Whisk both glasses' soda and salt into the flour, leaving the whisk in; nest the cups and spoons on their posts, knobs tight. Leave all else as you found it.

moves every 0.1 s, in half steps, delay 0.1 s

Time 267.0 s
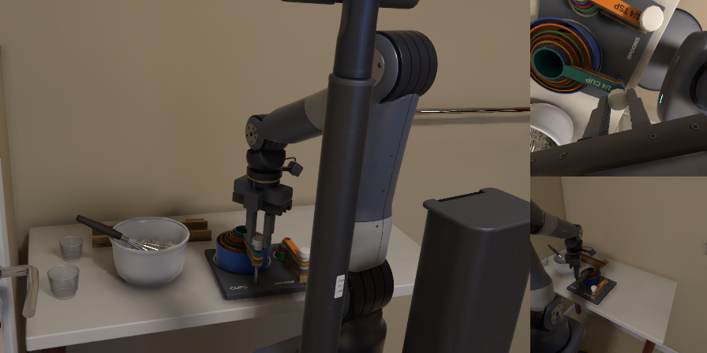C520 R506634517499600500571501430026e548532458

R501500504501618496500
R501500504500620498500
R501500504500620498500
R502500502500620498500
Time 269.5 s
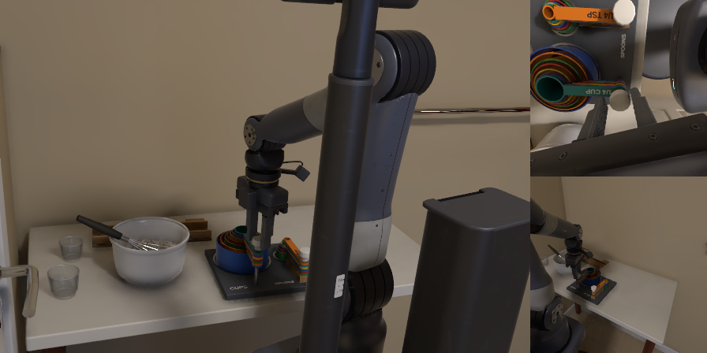C520 R506635517500600501577501437035e548532458

R500500500500382502500
R500500500500380502500
R502500500500382500500
R502500500500382500500
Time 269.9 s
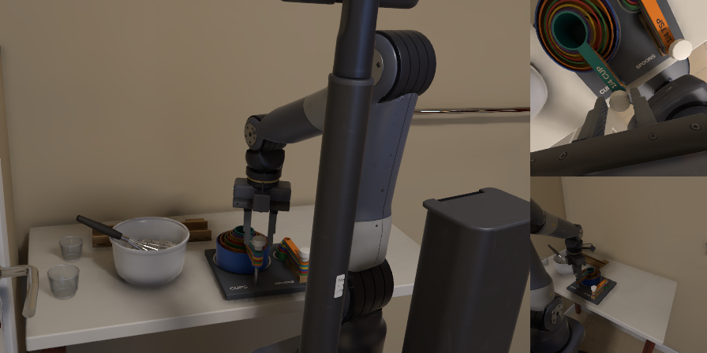C520 R506635517499600500598501520035e548532458

R500500500498382500500
R500500500498382500500
R500500500500382502500
R502500500500384502500
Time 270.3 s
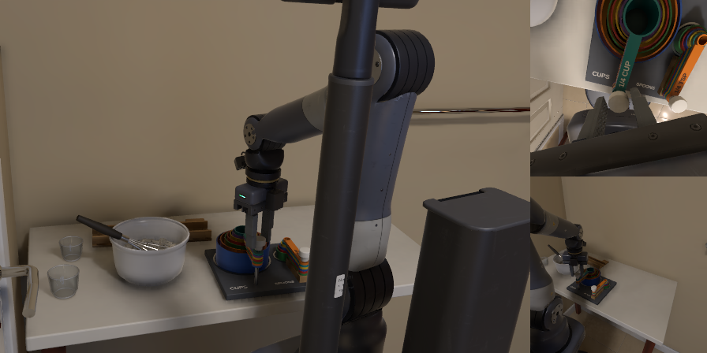C520 R506635517500600500556500583035e548532459

R502498500500382500500
R502500500500382500500
R500500500500382500500
R500500500500382500500
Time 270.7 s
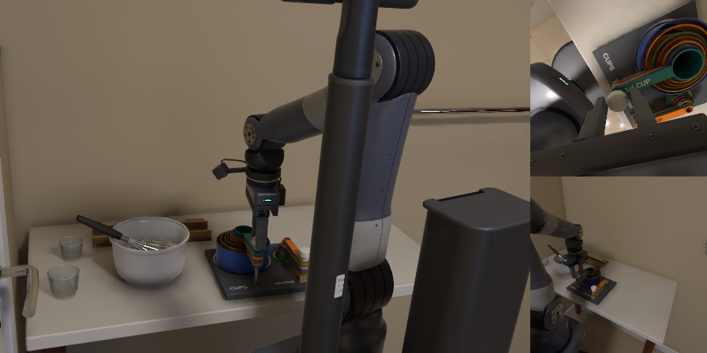C520 R506635517500600500461500592035e548532458

R500498500500382502500
R502500500498382502500
R502500500500382500500
R502500502500382500500
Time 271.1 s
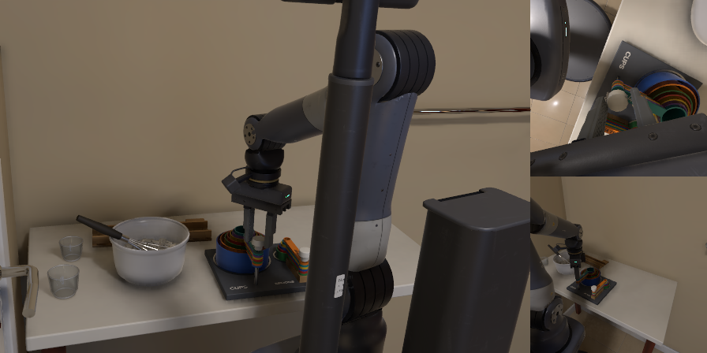C520 R506635517500600500408500539035e548532458

R500500500500394500465
R500500500500436500500
R502498500500478502500
hold
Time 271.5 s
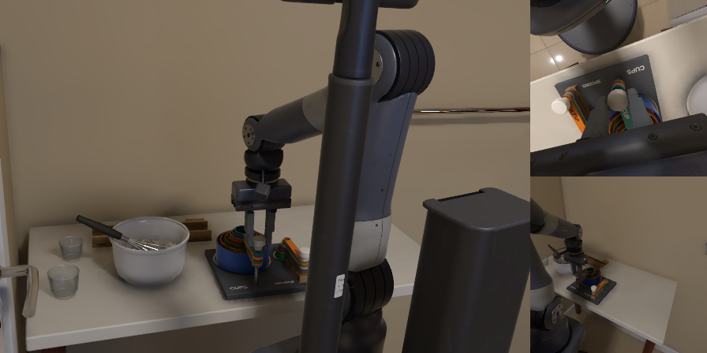C520 R506635517501600500405501469027e548532458

R500498500500512500500
R500498500500554500500
R500498500500596500500
R500498500500616500500
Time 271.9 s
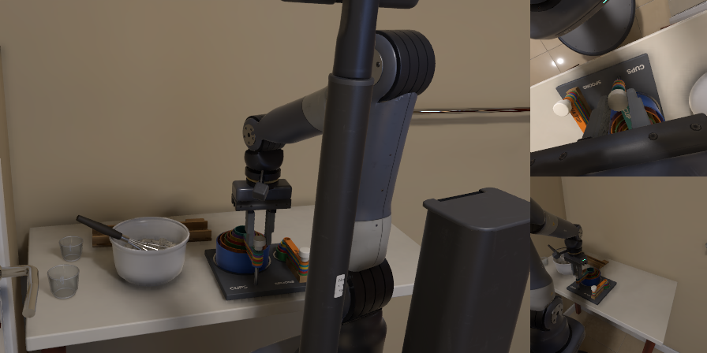C520 R506635517501600500401501484026e548532458

R500498500500618500500
R500498500500618500500
R498498500500620500500
R498498502500620498500
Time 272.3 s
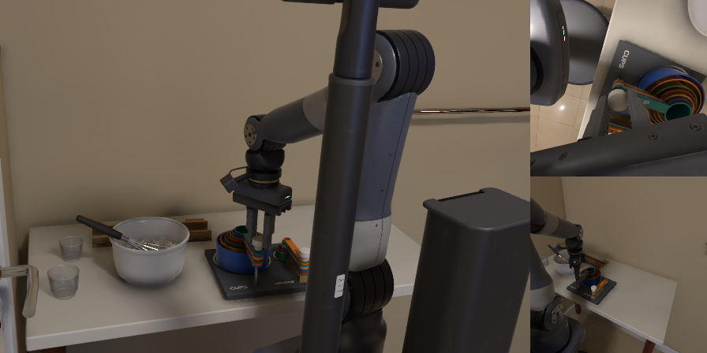C520 R506635517500600499432501573026e548532458

R498498502500620498500
R498500502502620500500
R498500502502618500500
R498500502500620500500
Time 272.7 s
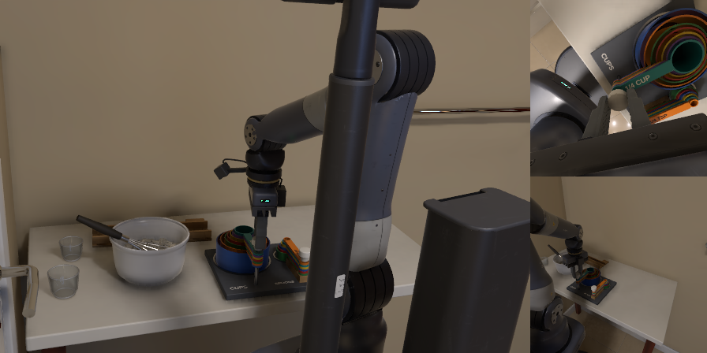C520 R506635517500600500514500599026e548532458

R497500504500620500500
R497500504502618500500
R497500504502620498500
R497500504502618498500
